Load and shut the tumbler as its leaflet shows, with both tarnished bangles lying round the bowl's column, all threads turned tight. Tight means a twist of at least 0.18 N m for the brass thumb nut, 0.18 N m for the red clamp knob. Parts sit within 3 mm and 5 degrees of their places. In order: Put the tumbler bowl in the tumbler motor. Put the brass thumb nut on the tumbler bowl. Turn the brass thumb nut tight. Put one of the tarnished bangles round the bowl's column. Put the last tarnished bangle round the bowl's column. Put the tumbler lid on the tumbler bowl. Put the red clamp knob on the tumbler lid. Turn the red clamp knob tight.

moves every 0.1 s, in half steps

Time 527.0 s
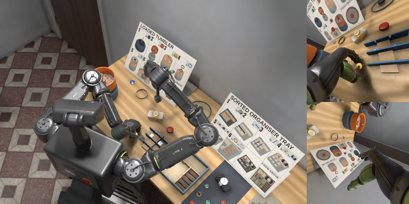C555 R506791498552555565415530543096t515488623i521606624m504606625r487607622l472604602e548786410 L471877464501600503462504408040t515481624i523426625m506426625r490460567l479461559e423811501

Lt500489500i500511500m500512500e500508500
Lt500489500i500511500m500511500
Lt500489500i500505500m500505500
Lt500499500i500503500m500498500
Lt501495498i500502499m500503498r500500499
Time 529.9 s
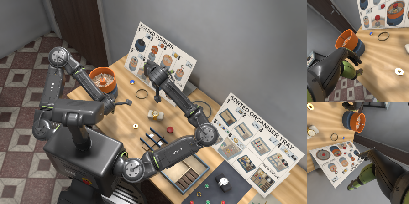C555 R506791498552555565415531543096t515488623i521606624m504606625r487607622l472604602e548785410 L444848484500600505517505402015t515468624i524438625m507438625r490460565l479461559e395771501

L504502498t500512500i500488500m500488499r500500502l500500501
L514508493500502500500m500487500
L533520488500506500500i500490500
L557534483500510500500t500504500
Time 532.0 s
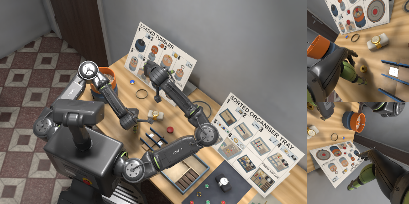C555 R506791498552555565415530543096t515488623i521606624m504606625r487607622l472604602e548786410 L472870477500600504496504400064t515506625i517399625m505456586r490460566l479461559e422794499

Lm501501489
Lm500500497
Lm500500498
L498498500498504502500t500483502i500512502
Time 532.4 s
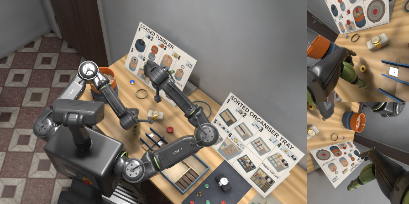C555 R506791498552555565415530543096t515488623i521606624m504606625r487607622l472604602e548786410 L472870477500600504496504400072t515512623i515394623m506456575r490460566l479461559e422794499

L500496500494510508500
L500494500495518512500t500485501i500513501
L502494500499524516500t500490500i500511500
L502496498503530520500t500488500i500511500e502516504
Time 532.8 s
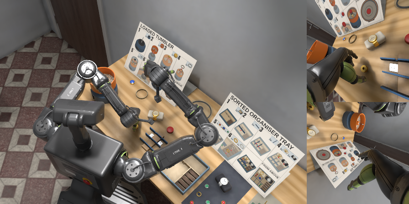C555 R506791498552555565415531543096t515488623i521606624m504606625r487607622l472604602e548786410 L472869477492600502484501401045t515493625i515411626m506456574r490460566l479461559e421793500

L502496496505532522500t500487500i500511500e504540508
L500498498507530520500i500511500e502542508
L500500498509530520500t500498500i500503500r500500499e506542504
L500500496509530520500t500499500i500504500r500500499e508544502
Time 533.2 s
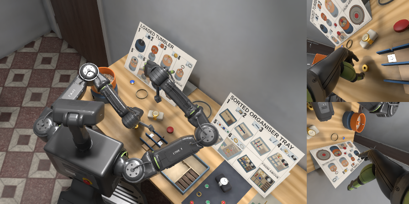C555 R506791498552555565415530543096t515488623i521606624m504606625r487607622l472604602e548786410 L473869477479597508464500407027t515482625i515423626m506456574r490460566l479461559e422801501

L502500494509530520500t500497499i500506499e510540499
L500502494511532517500t500490498i501513498m500500497r500500498l500500498e506542500
L500504494513532517500t500500499i500501500m501500500r500500501l500501500e508544498
L498504494515530517500t500503501m500500501r500500501e510540495
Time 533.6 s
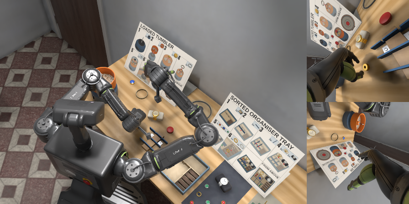C555 R506791498552555565415531543096t515488623i521606624m504606625r487607622l472604602e548786410 L473870477467591524441500419017t515476623i516431625m506457572r490460565l478461558e424810501

Re502502500 L500502494515530515500t500505501e508536496
L498508494515532515500e504540496
L498506494517530513500e506522496
L496508494517530513500e508518492
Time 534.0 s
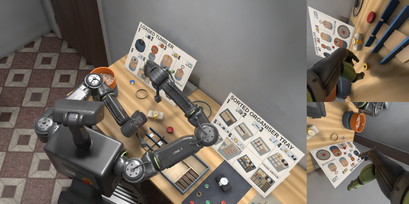C555 R506791498552555565415530543096t515488623i521606624m504606625r487607622l472604602e548786411 L473871476465585539426500433024t515481624i515426625m506457574r490460566l478462559e425817500

L498508494519532513500e506516494
L498508494517528511500e504508498
L496510494512520507500e504508498
L496504496508512504500e500508500
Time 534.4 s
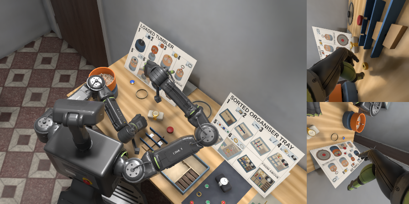C555 R506791498552555565415530543096t515488623i521606624m504606625r487607622l472604602e548786411 L473873476468575557413500451024t515481624i515426625m506457574r490460566l478462559e426820499

hold
L498500500500502500500
hold
hold
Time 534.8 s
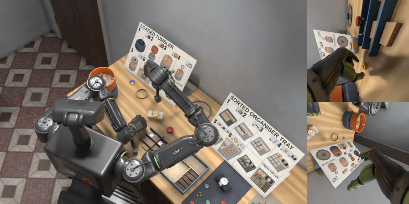C555 R506791498552555565415531543096t515488623i521606624m504606625r487607622l472604602e548786411 L473873476469574559411500454024t515481624i515426625m506457574r490460566l478462559e426820499

L498504496
L500512494502500498500
L500518494
L500518496
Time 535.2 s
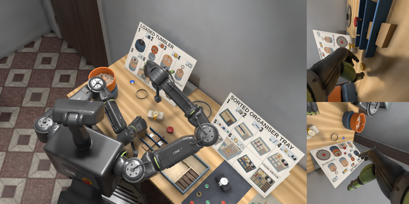C555 R506791498552555565415530543096t515488623i521606624m504606625r487607622l472604602e548786411 L473875475470574560411501454024t515481624i515426625m506457574r490460566l478462559e427822498

L498518498e498522498
L496514498e496524498
hold
hold
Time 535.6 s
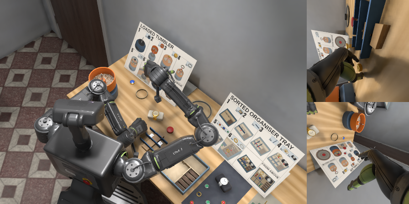C555 R506791497552555565415530543096t515488623i521606624m504606625r487607622l472604602e548786411 L473878475470574560411501454024t513480624i515426625m506457574r490460566l478462559e427825497

hold
L496502500t503501500
L496498500498500502500t502494500i500506500
Lt502498500i500502500
Lt502493499i501507499m500500499r500500499l501499499
Lt502489498i502511498m500500497r500500497l501499497
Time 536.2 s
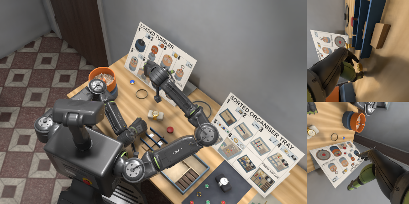C555 R506791498552555565415530543096t515488623i521606624m504606625r487607622l472604602e548786411 L473878475469574560411500454020t514477624i515429625m506457574r490460566l479461559e427825498

Lt502488498i502512498
Li501509498m500500497r500500497l501500497
Lt501493499i501508498m500500497r500500497
Lt501493499i501509498m500500497l500500498
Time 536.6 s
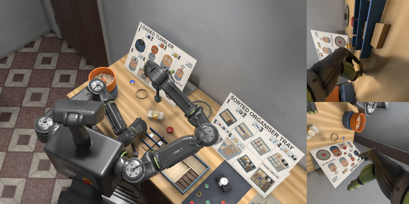C555 R506791498552555565415530543096t515488623i521606624m504606625r487607622l472604602e548786411 L473878475469574560411500454010t515471623i516434625m506457570r490460562l479461556e427825498

Lt501492498m500500497r500500497l500500498
Li501509498m500500497l500500498
Lt501491498m500500497r500499497l500499498
L498498500
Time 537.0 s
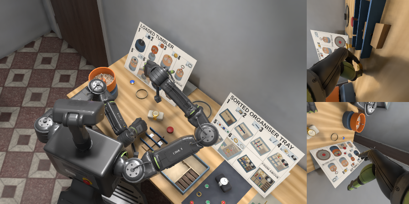C555 R506791498552555565415530543096t515488623i521606624m504606625r487607622l472604602e548786411 L473878475469574560411500454010t515470623i516435625m506457566r490460559l479460553e427825498

L498494500i501510498m500499497r500499498l500499498
L498490500498500500500t501493498i501508498
L496486502494498496500t500497499i500504499r499499499l500499499
L494486504488496493500i500503499m500500501r499499500l500499501
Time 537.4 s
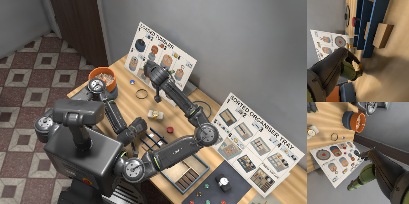C555 R506791498552555565415530543096t515488623i521606624m504606625r487607622l472604602e548786411 L473876475469576558412500453011t515471624i516435625m506456563r490459557l478459551e426825498

L490486509477494487500m500500502r500499501l500500502e463490526
L489484513471494483500m500500503r500500502e450480535
L489484513469494482500e446478533
L489486511469492482500e442490531
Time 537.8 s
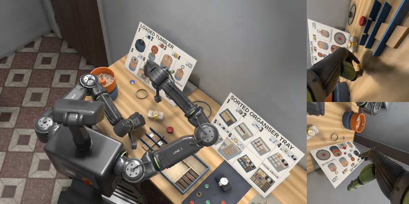C555 R506791498552555565415530542096t515488623i521606624m504606625r487607622l472604602e548786411 L472874476475586544413500450011t515471624i515434625m506456565r490458558l478459553e416822505

L487486513469492480500e433504528
L487488513471492479500
L487492513471492479500
L487492513469492480500
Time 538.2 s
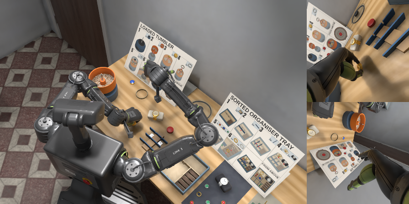C555 R506791498552555565415530543096t515488623i521606624m504606625r487607622l472604602e548786410 L470873478488598518417500444011t515471624i515434625m506456566r490458559l478459553e401824510

L487492515471492479500e421532512
L485494513471494479500e420532506
L485498513471494479500e420530502
L487498513471492478500
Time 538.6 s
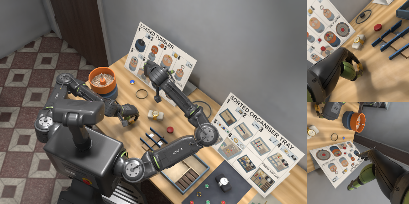C555 R506791498552555565415530543096t515488623i521606624m504606625r487607622l472604602e548786410 L468872480503600496420500440011t515471624i515434625m506456566r490458559l478459553e384830512

L487500513473492477500
L485500513473492477500
L485502511473492477500
L487502511473492475500
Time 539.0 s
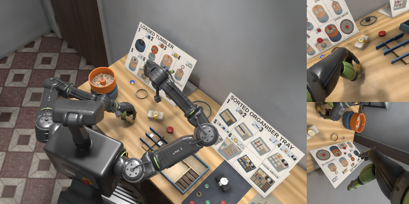C555 R506791498552555565415531542096t515488623i521606624m504606625r487607622l472604602e548786410 L466872482520595476424500435011t515471624i515434625m506456566r490458559l478459553e368836510

L487504511473492475500
L487506511475494475500
L487508511475494475500
L486508509475492475500
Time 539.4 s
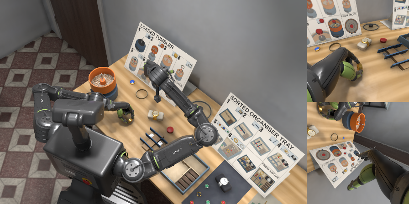C555 R506791498552555565415531542096t515488623i521606624m504606625r487607622l472604602e548786410 L464873483538583460427500431011t515471624i515434625m506456566r490458559l478459553e353840504

L488506507479494481500
L490506505485496485500e469502484
Le484498493
L498502500
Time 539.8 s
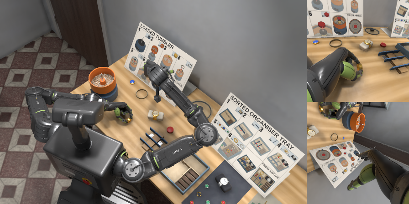C555 R505791498552555565415531542096t515488623i521606624m504606625r487607622l472604602e548786411 L463874484549573452430500429011t515471624i515434625m506456566r490458559l478459553e346841500

L500500498
hold
hold
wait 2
L502498496
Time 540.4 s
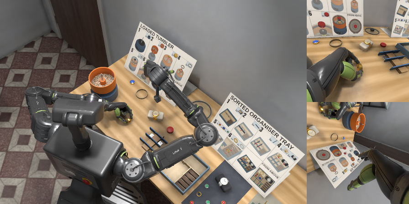C555 R506791498552555565415531543096t515488623i521606624m504606625r487607622l472604602e548786411 L463874484549573452430500429011t515471624i515434625m506456566r490458559l478459553e346841500

hold
hold
hold
L500502498
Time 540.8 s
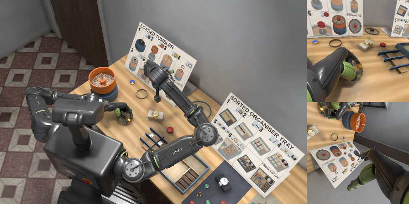C555 R506791498552555565415531543096t515488623i521606624m504606625r487607622l472604602e548786411 L463874484548573452430500429011t515471624i515434625m506456566r490458559l478459553e346841500

L500508498
L498510498
L498510498i501505499m500500501l501500501
R500498498 Lt499495499i501506499l501500500
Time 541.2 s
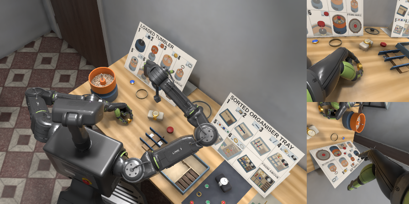C555 R505791498552555565415531543096t515488623i521606624m504606625r487607622l472604602e548786411 L463876484549573452430501429011t516471623i516434625m506456566r490458559l479459554e346842500

Lt499494499i501507499m500500499r500499499
Lt499493499i501508499m500500498r500499498l500500498
Lt499492498i501509498m500500497l500499498
Lt499490498i501510498m500499498r500499498
L500504496i501510497
